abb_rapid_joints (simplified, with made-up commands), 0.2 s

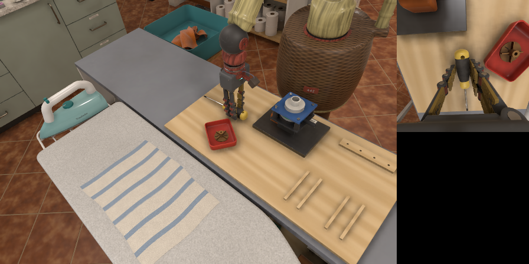R joints 24 14 37 93 0 37 87, 518 -219 37, 0 0 -100, 93 -37 0, 34. Torso joints 243. Camera 1192 33 747, -56 -35 -75, -41 90 -12
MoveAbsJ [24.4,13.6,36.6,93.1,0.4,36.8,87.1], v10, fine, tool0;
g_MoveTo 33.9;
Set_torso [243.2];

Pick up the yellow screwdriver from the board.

g_MoveTo 27.9;
